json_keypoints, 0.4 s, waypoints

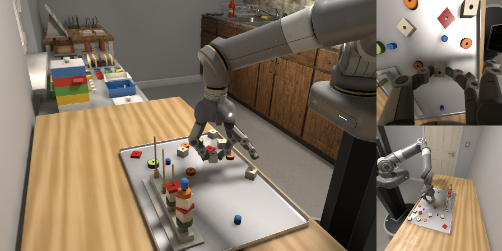R 499 -7 63, 0 1 -100, -99 15 0, 21, tips 0 -23 176, 30 112 167, 0 22 178, -30 115 164. Base. Camera 754 709 519, -22 -87 -44, -97 24 1
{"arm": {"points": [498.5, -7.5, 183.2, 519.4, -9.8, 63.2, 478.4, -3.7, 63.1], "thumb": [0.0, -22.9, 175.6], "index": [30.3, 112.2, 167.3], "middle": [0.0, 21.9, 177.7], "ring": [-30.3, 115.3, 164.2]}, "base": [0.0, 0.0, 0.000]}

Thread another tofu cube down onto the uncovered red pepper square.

{"arm": {"points": [545.4, 48.8, 239.3, 558.6, 48.6, 119.4, 532.8, 50.1, 119.3], "thumb": [0.0, -18.7, 174.2], "index": [30.3, 115.0, 165.1], "middle": [0.0, 15.4, 176.1], "ring": [-30.3, 107.9, 169.1]}}
